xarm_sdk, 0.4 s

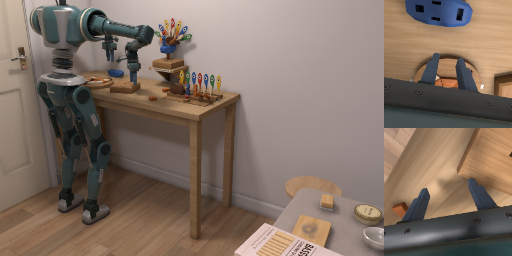R 259 -292 85, -1 1 -100, 56 83 0, 71. L 478 122 141, 0 0 -100, -12 -99 0, 31. Base. Camera -1414 -1844 643, 78 52 -36, 56 -83 0
right.set_servo_cartesian([258.7, -292.3, 84.9, 179.7, -0.8, 146.0])
right.set_gripper_position(545)
left.set_servo_cartesian([478.3, 122.5, 141.4, -179.9, 0.1, -6.9])
left.set_gripper_position(241)
base.move(0.0, 0.0, 0.0)

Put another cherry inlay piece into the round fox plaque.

right.set_servo_cartesian([240.6, -397.8, 75.5, 180.2, -0.5, 113.0])
left.set_servo_cartesian([478.3, 122.5, 141.5, -179.9, 0.1, -6.9])
base.move(0.0, 0.1, 0.0)
